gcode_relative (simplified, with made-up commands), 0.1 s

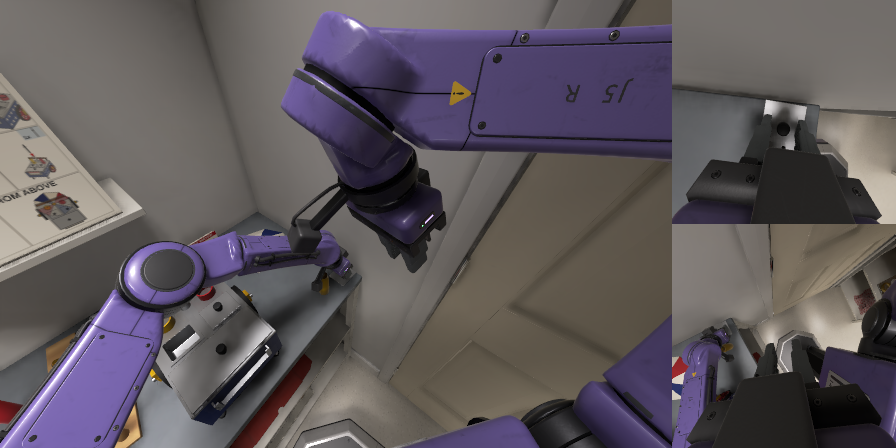R 300 -149 423, 2 -41 -91, -91 -38 15, 23. L 559 -130 27, 24 -33 -91, -80 -60 0, 35. Base. Head -12 43. Camera 131 -17 655, 71 -15 -68, -21 -98 0

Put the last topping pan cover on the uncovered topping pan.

T2 G91 G1 X0.1 Y-0.3 Z0.6 A0.0 B0.0 C0.0 S0.0
